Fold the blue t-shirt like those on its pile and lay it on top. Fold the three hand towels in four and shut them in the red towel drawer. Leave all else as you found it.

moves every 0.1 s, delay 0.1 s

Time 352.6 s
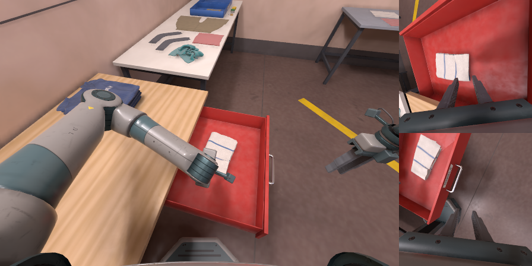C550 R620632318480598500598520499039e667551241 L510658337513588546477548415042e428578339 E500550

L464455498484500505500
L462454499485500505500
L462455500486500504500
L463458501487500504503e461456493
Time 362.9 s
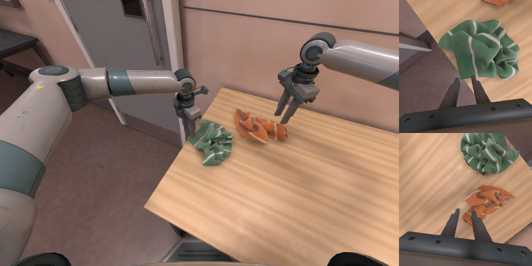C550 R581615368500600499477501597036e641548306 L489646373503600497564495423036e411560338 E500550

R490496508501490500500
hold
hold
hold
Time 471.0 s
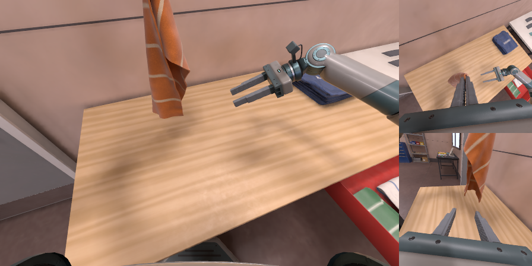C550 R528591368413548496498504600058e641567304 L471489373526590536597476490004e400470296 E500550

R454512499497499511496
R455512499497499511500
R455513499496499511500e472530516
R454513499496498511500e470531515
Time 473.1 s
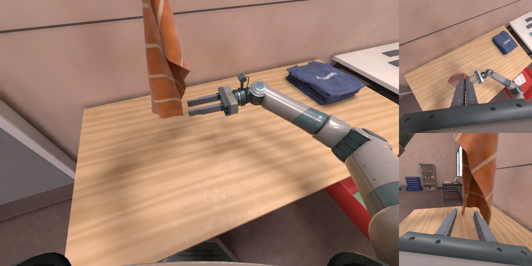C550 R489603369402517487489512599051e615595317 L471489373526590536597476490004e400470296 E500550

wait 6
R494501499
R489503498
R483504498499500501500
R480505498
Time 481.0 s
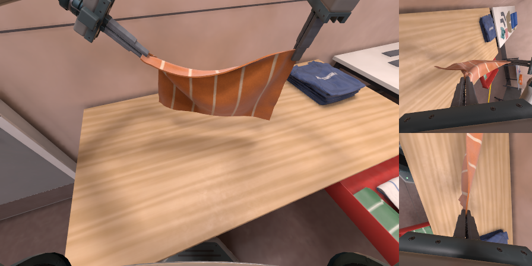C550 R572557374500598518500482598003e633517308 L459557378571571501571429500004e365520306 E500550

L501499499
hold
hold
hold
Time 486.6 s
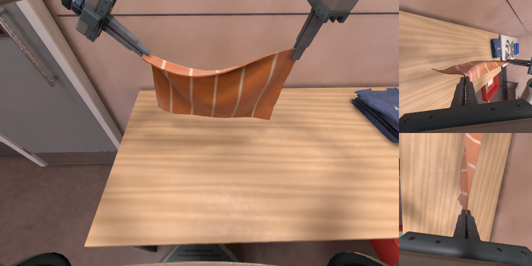C550 R573557376500598519500481598003e633517309 L460557380571571501571429500004e366520307 E500550

R511507529507499500500 L507505525
R512509531508500500500 L508508527
R513513532509500500500 L509512528e524506523
R513517531510500500500 L509515528500499500500e524507522
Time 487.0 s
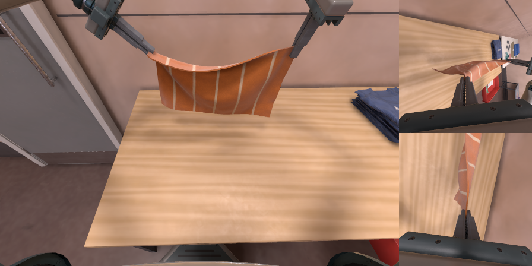C550 R576559385500597525499475597003e633520310 L462559388571571500571429500004e372522313 E500550

R513521527509499500500 L509520526e523510521
R513524524508499500500 L508524523e520514519
R512530519507499500500 L508530519e517517517
R510534515 L507535515e514520516
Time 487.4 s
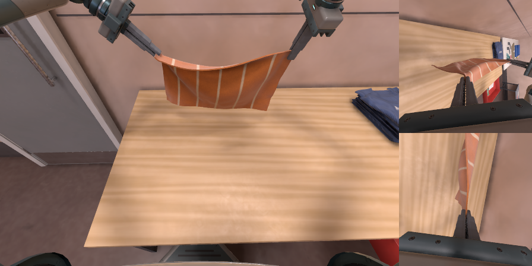C550 R580566395499594533499467594003e634524309 L465566396571571500571429501004e378524319 E500550

R507537507504500500500 L504537507e507521511
R504536499 L502537499e500520505
R501535487 L501535487e490517496
R500533477 L500533477e484514491
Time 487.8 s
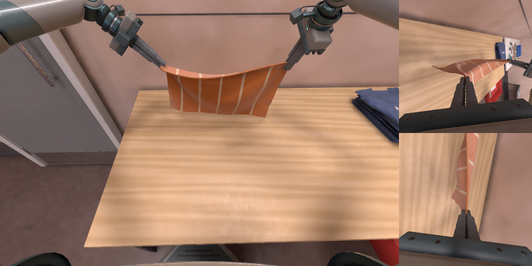C550 R583579397500593537499463593003e637531308 L467578399571571501571429501004e380530322 E500550

R500532468 L500532468
R500532462 L499532462
R500533459e518513480 L499533459
R500534459 L500533459
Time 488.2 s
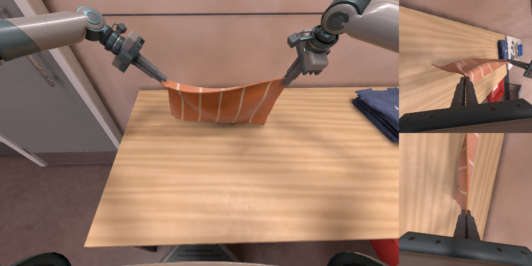C550 R583589388500593538499462593003e643536303 L467589390571571501571429501004e374534318 E500550

R500535460499500500500 L500535460
R500536462498500500500 L500536462500500501500e484512487
R500537463497500500500 L500537463e487509489
R500538464497500500500 L500537463500500502500
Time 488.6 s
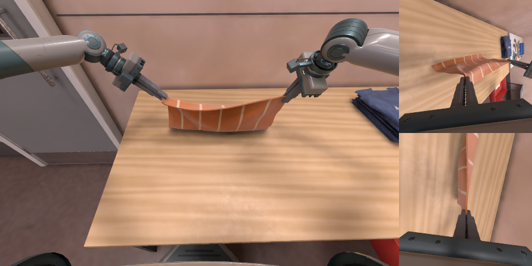C550 R583601376500593537499463593003e648540297 L467600378570571502571430501004e366539312 E500550

R500539463497500500500 L500539463499501502500
R500539463497500500500 L500539462499501503500
R500538462497500500500 L500539462
R500538462497500500500 L500538462500500503500
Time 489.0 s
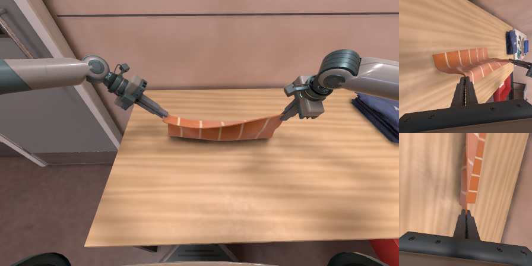C550 R583614364500594534499466594003e652546292 L467613366568573501573432501004e362542308 E500550

R500538461496500500500 L500538461e492508492
R500538461496500500500 L500538461500500503500
R500538460495500500500 L500538460500500503500
R501539460494500500500 L500538460500500504500
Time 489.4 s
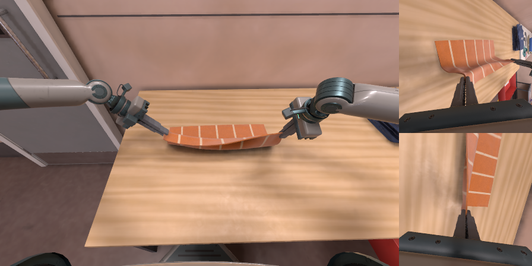C550 R583627352500595530499470595003e654551288 L467626354566575501575434501004e359545306 E500550

R500538460494499500500 L500537460500500504500
R500536461494499501500 L500535460500500504500
R500533461494500500500 L500533462500500504500e500513500
R501530463494500500500e503510493 L500530463499500504500e498519496
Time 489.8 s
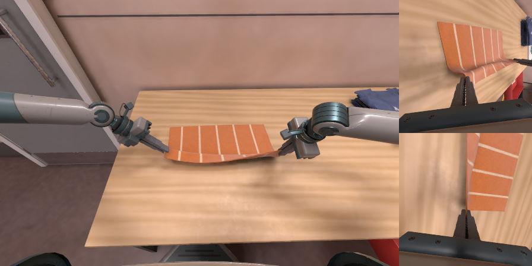C550 R583639340500597524499476597003e656556284 L467638342563578501578437501004e358547305 E500550

R500527465494500500500e502507496 L500527466499500504500e497524494
R500525468494500500500e501508496 L500525468500500504500
R500522471494500500500e501507497 L500522471500500504500
R500520474494500500500 L501519474
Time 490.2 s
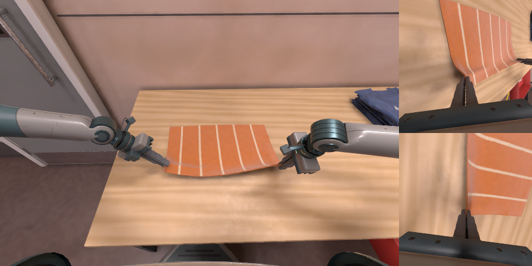C550 R583648329500598518499482598003e657559282 L467647331560580501580440501004e357552304 E500550

R500516478495500500500 L501515478500500503500
R500512481495500500500 L500512481
R500509484496500500500 L500509485500500502500
R500506487497500500500 L499507488500500502500
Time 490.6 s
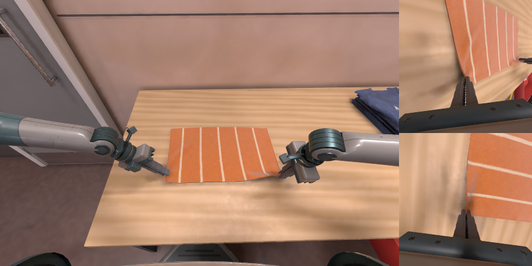C550 R584653322500599513499487599003e658561281 L468652324557582501582443501004e357556303 E500550

R500504492498500500500 L500504492
hold
hold
hold
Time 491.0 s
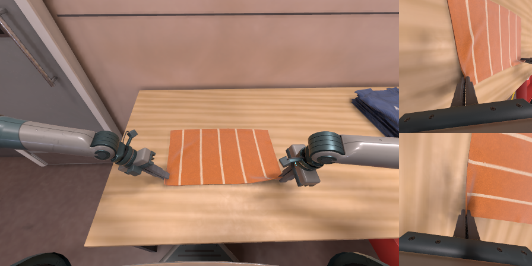C550 R584654320500599511499489599003e658561280 L467653322556583501583444501004e357558303 E500550

hold
R499499499500500500519
hold
hold
R500499499
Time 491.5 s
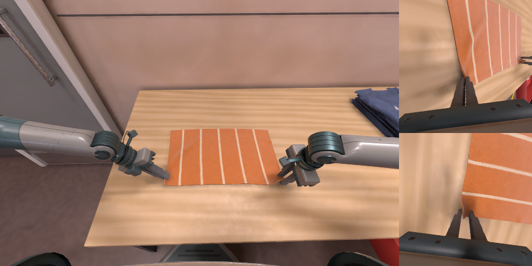C550 R584655320500599511499489599022e658561280 L468653322556583501583444501004e357558303 E500550

R500499497500500500514
R500499495
R500499491499500500500
R500498487496500500500
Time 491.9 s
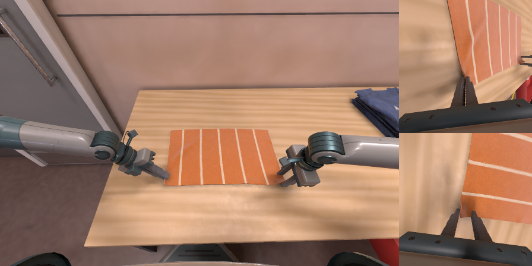C550 R584654320500599510499490599036e658561280 L468653322556583501583444501004e357558303 E500550

R500497485493500500500
R500496485491500500500 L499500499
R500491487492500500500
R500484489
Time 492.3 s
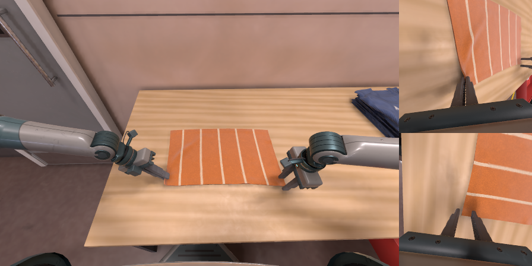C550 R584654316500600505499495600036e658561280 L468653322556583501583444501004e357558303 E500550

R500476492
R500470494
R499472496
R499481498 L500499499
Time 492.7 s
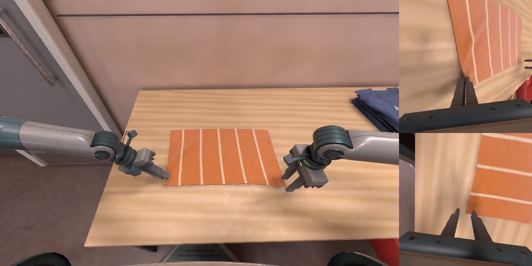C550 R584648313500600500499500600036e659559279 L467654322556583501583444501004e357558303 E500550

hold
R500497499
hold
hold
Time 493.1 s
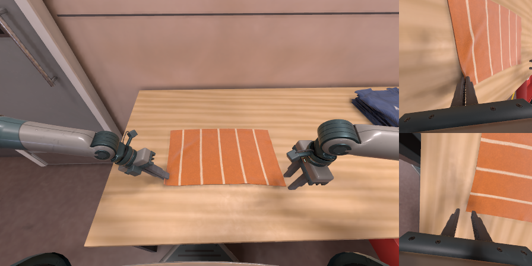C550 R584643313500600500499500600036e659557278 L467654322556583501583444501004e357558303 E500550

R496496500500498499500
R492493503500496499500
R485489506500493499500
R480487508500491500500
R474485511500488500500e483492534
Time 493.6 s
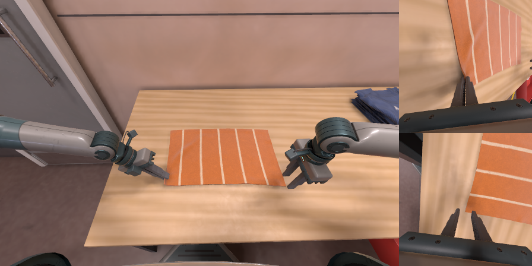C550 R582642313500600500495500600036e658557281 L467653322556583501583444501004e357558303 E500550

R469484513500487500500e478492540
R464484516500485500500
R461485518500484500500
R458488521500483500500
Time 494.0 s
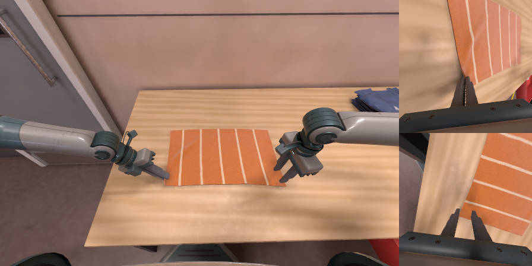C550 R573637318501600500482500598036e652555292 L467654322556583501583444501004e357558303 E500550

R456490523500482500500
R453492526500480500500
R450494528500479500500
R448495531500478501500
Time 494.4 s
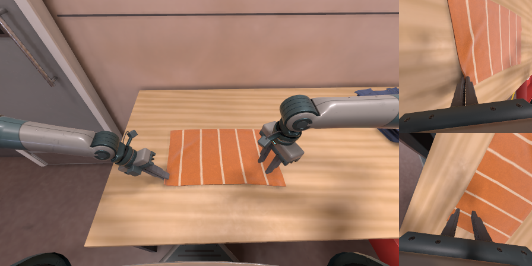C550 R559634325501600500462501593036e641553308 L467654322556583501583444501004e357558303 E500550

R445495534500478501500e448496545
R444496536500478501500e447494542
R443496537500478500500
R443497538501478500500
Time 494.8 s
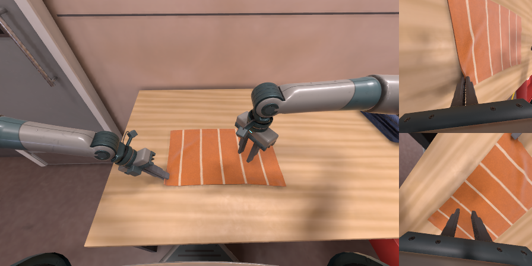C550 R542633336501600499441501581036e624552322 L467654322556583501583444501004e357558303 E500550

R443497537501478501500
R444498536501478501500
R445499535501478501500
R444500535501479501500
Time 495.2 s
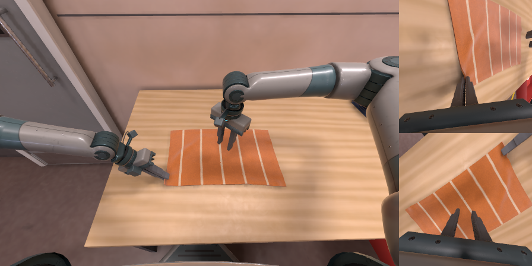C550 R524632348501600499423501564036e606552333 L468654322556583501583444501004e357558303 E500550

R443501536501480501500
R442503537501480501500
R442504537501480501500e437503514
R444506536501481501500
